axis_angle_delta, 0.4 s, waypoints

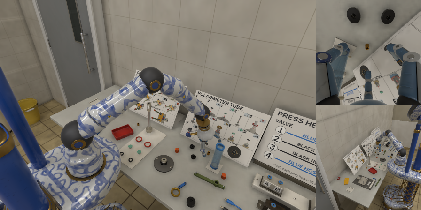R 581 -331 874, 24 -19 -95, 97 13 21, 100, tips 0 -62 147, 49 28 147, -49 28 147. Base. Camera -164 -531 1631, 66 49 -57, 61 -79 2

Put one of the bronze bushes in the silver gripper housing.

position: 0.1 -0.2 -1.6; rotation: -0.08 -0.10 -0.99 1.0; gripper: 7.0; thumb: 0.0 1.3 0.0; index: -1.5 -1.0 0.0; middle: 1.6 -1.0 0.0
base: 0.0 0.0 0.0
